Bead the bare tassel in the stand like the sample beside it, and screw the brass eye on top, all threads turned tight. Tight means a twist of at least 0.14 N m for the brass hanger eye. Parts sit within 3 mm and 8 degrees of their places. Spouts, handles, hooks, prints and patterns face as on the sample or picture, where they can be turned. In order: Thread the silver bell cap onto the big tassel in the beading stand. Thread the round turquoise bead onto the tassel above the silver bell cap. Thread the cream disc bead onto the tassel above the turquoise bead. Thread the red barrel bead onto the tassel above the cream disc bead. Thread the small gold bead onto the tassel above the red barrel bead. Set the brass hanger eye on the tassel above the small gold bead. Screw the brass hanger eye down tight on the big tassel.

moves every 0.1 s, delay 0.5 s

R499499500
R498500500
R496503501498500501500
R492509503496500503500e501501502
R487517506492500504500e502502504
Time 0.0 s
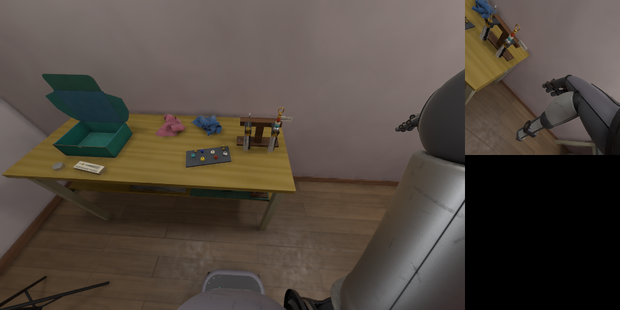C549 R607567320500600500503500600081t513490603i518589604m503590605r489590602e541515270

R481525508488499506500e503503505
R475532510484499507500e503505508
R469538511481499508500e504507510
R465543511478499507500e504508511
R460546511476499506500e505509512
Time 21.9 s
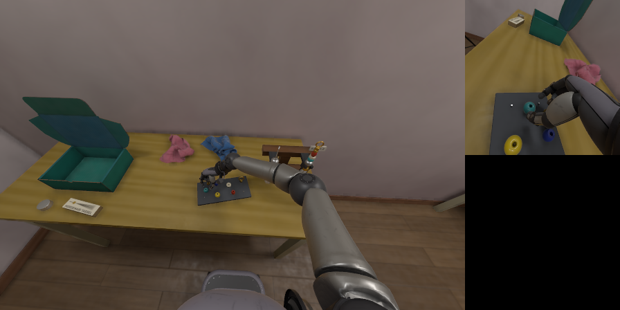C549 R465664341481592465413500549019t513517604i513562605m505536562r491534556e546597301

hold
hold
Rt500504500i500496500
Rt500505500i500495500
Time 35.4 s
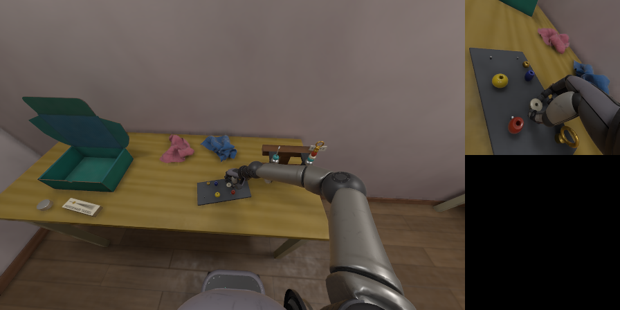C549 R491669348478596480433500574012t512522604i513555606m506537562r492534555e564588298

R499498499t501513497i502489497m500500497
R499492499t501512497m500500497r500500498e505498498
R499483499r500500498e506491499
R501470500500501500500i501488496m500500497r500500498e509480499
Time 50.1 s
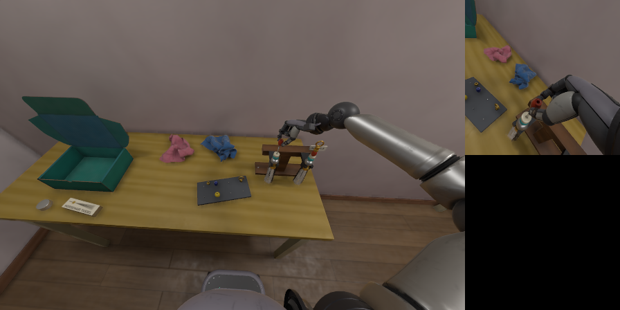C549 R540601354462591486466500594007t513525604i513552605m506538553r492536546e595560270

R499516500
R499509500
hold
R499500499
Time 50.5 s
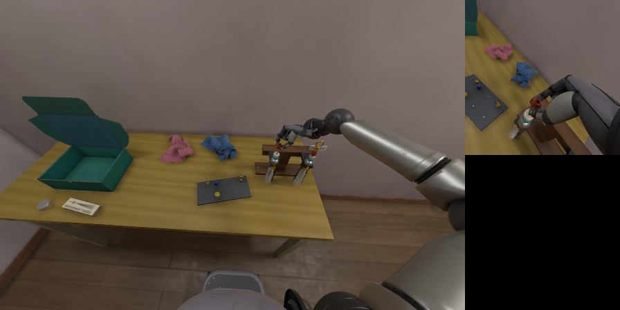C549 R540607353462591486465500594007t513525604i513552605m506538553r492536546e595562270

hold
hold
Rt501505499i500495499
Rt500501500i500499500
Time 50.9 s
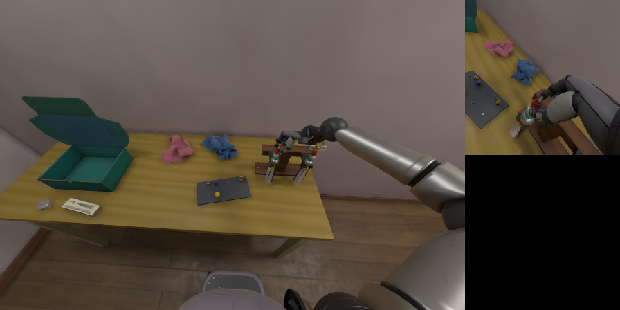C549 R540613354462591486465500594007t513525604i513552605m506538553r492536546e595564271

Rt500498500i500501500
Rt500497500i500502500
Rt500496500i500504500
hold
Ri500503500m500499503r500499503
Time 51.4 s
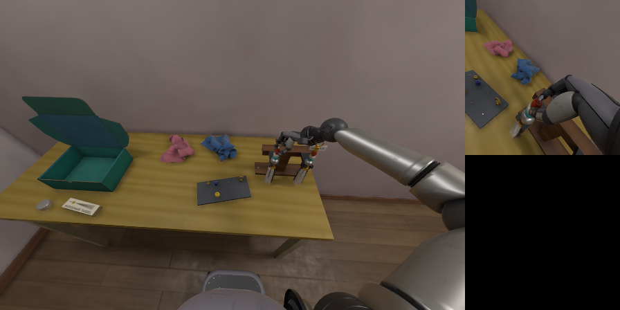C549 R540613353462591486465500594007t513525604i513552605m506538553r492536546e595564271

Ri500502500m500500505r500499504
Ri500502500m500500506r500500505
Rm500500505r500499505
R499496499m500499504r500499504
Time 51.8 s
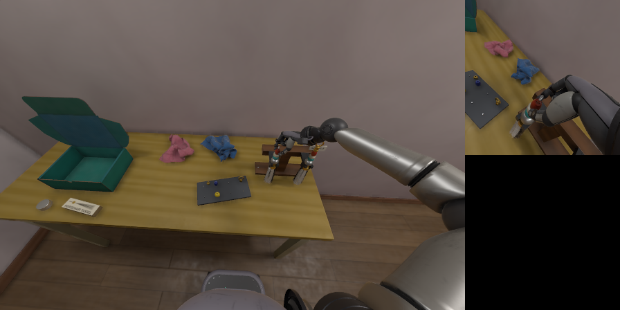C549 R540613353462591486465500594012t512522604i513554605m506538553r492536546e595564271

R499492499m500499503r500499504
R499482499m500500502
R498471500e500494498
R491463500e498491500
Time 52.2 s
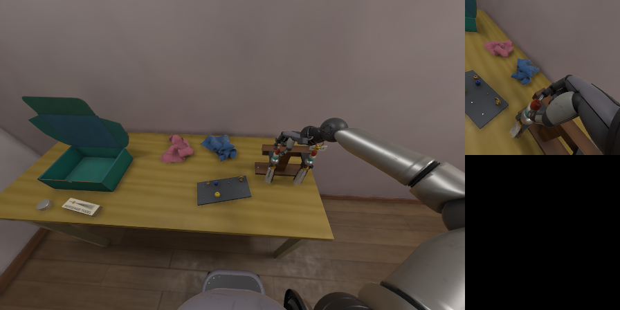C549 R540613353462591486465500594015t512520604i513558605m506537558r492535551e595564271

R478461499m500500501
R462470498
R448487498
R441507499
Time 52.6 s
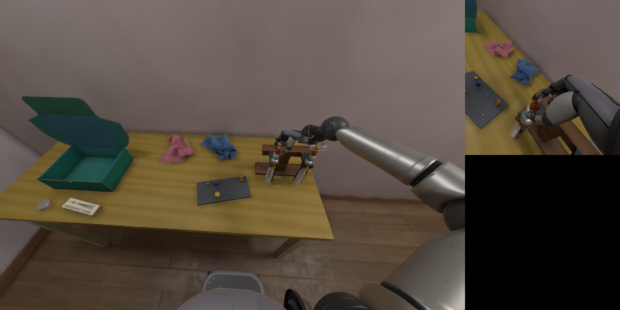C549 R540609353462591486465500594015t512520604i513559606m506537561r492534555e595562270

R440524499500499500500
R443535498e477498527
R447542498e476501527
R450545498e473503528
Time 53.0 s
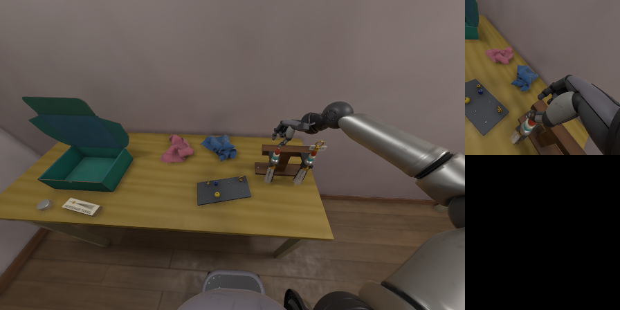C549 R532598353462591486465500594015t512520604i513559606m506537562r492534555e592557273

R452548498e469503529
R453549498
R454549498501499500500
R455549498e457507529
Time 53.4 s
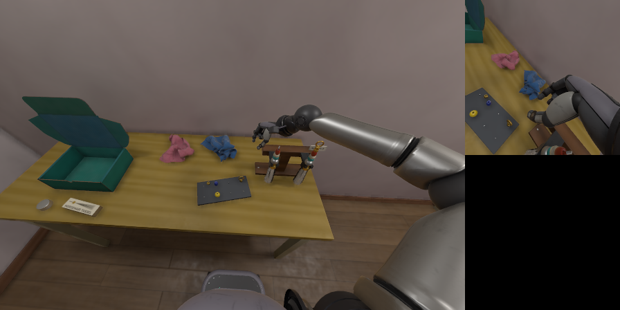C549 R515604353462591485465500594015t512520604i513559606m506537562r492534555e587555280

R455549498e455513528
R455550498e457524526
R456551498500500500500e463536522
R460550499e468545518
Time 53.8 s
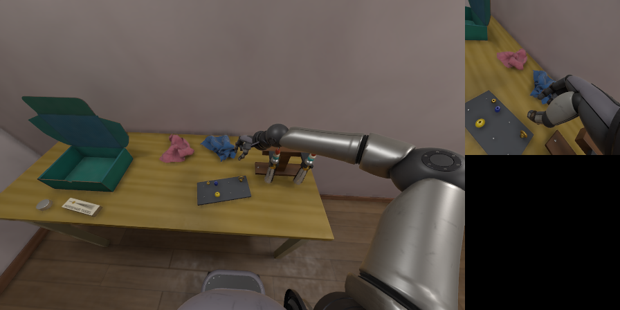C549 R497622352462591485464500593015t512520604i513559606m506537562r492534555e573556292

R467547499500500500500e474547513
R475539500
R483530499
R490519499
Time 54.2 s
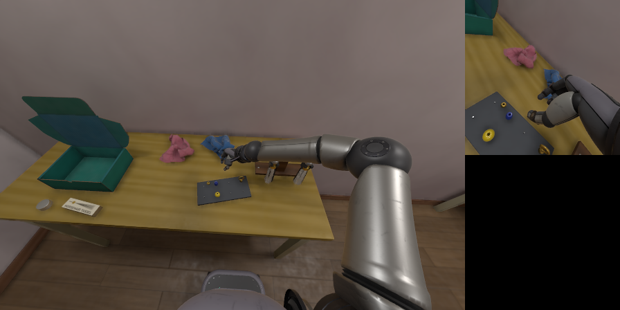C549 R482639352462591485463500593015t512520604i513559606m506537562r492534555e559563300

R495510499
hold
hold
hold
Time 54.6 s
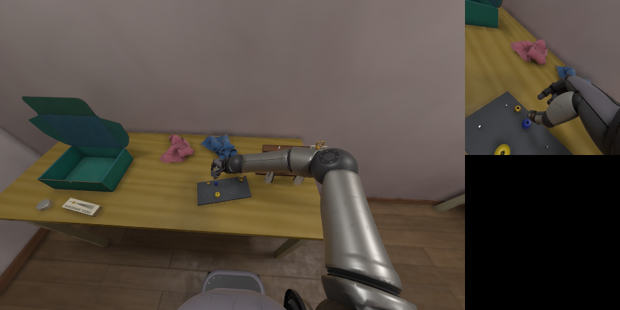C549 R472655351462591485463500593015t512520604i513559606m506537562r492534555e551577304

hold
hold
hold
R500499500
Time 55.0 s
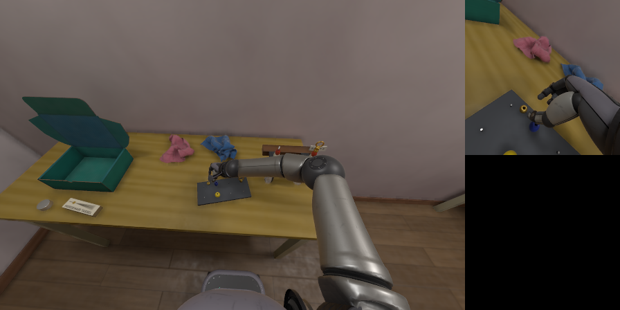C549 R470659351462591485463500593015t512520604i513559606m506537562r492534555e550580304

hold
hold
R500499499
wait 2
R497503498
R494508497
R490514495
R489517495
R490517495
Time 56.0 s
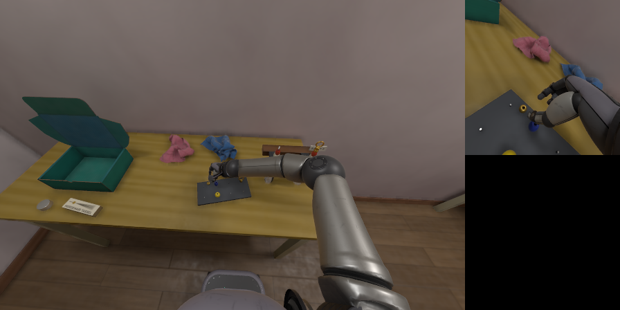C549 R470659351462591485463500593015t512520604i513559606m506537562r492534555e550579304

R493515497
R496513498
R498511499
R499507499
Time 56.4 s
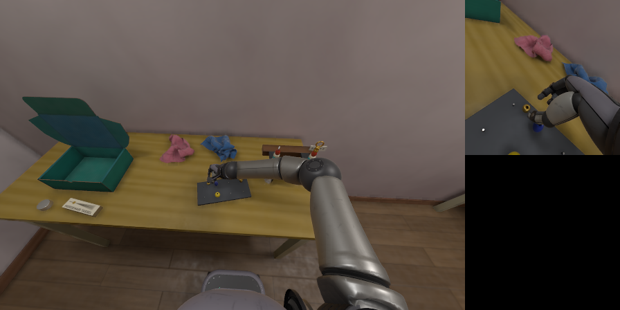C549 R468663350462591485463500593015t512520604i513559606m506537562r492534555e548583304

hold
hold
hold
Rt500504500i499495500
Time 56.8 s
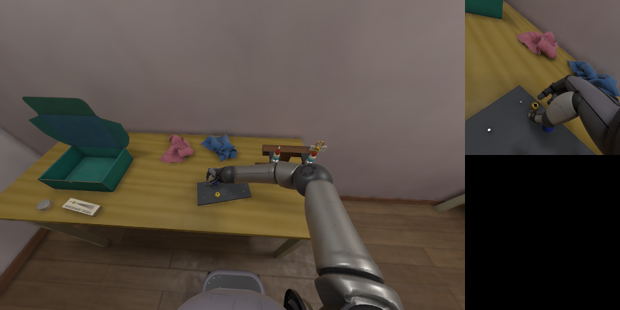C549 R466668350462591485463500593015t512520604i513559606m506537562r492534555e546588303

Rt500505500i500495500
Ri500494500
Rt500504500i501494500
Rt500504500i500494500
Rt500504500i501494500
